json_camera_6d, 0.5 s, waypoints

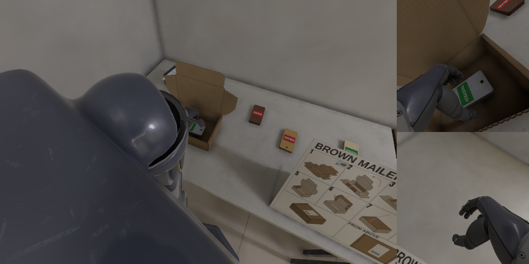R 420 54 324, 18 -56 81, 7 -81 -58, 47, tips 15 16 125, 24 77 125, 6 77 125, -10 40 66, -22 39 60. L -33 -29 816, 0 57 82, -41 75 -52, 79, tips 15 1 124, 21 -93 125, 4 -93 125, -13 -94 122, -28 -95 107. Base. Head 56 55. Camera 688, 0 -57 -82
{"right": {"position": [0.420, 0.054, 0.324], "rotation": [-0.982, -0.157, 0.107, 0.067, -0.811, -0.582], "gripper": 0.047, "thumb": [0.015, 0.016, 0.125], "index": [0.024, 0.077, 0.125], "middle": [0.006, 0.077, 0.125], "ring": [-0.010, 0.040, 0.066], "little": [-0.022, 0.039, 0.060]}, "left": {"position": [-0.033, -0.029, 0.816], "rotation": [0.910, 0.341, -0.235, -0.414, 0.746, -0.522], "gripper": 0.079, "thumb": [0.015, 0.001, 0.124], "index": [0.021, -0.093, 0.125], "middle": [0.004, -0.093, 0.125], "ring": [-0.013, -0.094, 0.122], "little": [-0.028, -0.095, 0.107]}, "base": [0.000, 0.000, 0.000], "head": [0.969, 0.963]}

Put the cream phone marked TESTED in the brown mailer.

{"right": {"position": [0.420, 0.054, 0.324], "rotation": [-0.982, -0.158, 0.107, 0.067, -0.810, -0.582], "gripper": 0.047, "thumb": [0.015, 0.015, 0.125], "index": [0.024, 0.077, 0.125], "middle": [0.005, 0.077, 0.125], "ring": [-0.010, 0.040, 0.067], "little": [-0.021, 0.039, 0.060]}, "left": {"position": [-0.031, -0.051, 0.782], "rotation": [0.906, 0.348, -0.240, -0.422, 0.742, -0.521], "gripper": 0.078, "thumb": [0.015, -0.001, 0.124], "index": [0.021, -0.093, 0.125], "middle": [0.004, -0.094, 0.125], "ring": [-0.013, -0.094, 0.122], "little": [-0.027, -0.095, 0.107]}, "base": [0.000, 0.000, 0.000], "head": [0.967, 0.963]}
